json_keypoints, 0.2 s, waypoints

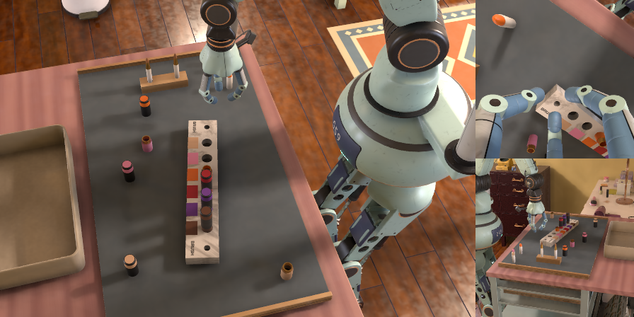R 369 -119 111, 0 1 -100, 3 100 1, 29, tips 0 -23 146, 20 11 147, -20 11 147. Base. Camera 596 783 1073, -18 -58 -79, -96 27 2
{"arm": {"points": [368.9, -120.6, 230.7, 368.6, -143.9, 110.5, 370.0, -94.5, 111.0], "thumb": [0.0, -22.8, 146.4], "index": [19.8, 11.2, 146.7], "middle": [-19.6, 11.4, 146.6]}, "base": [0.0, 0.0, 0.000]}

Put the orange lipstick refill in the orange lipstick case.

{"arm": {"points": [348.5, -167.9, 228.7, 347.5, -192.0, 108.6, 347.6, -142.6, 108.9], "thumb": [0.0, -22.6, 146.3], "index": [20.2, 11.5, 146.7], "middle": [-20.1, 11.0, 146.5]}}
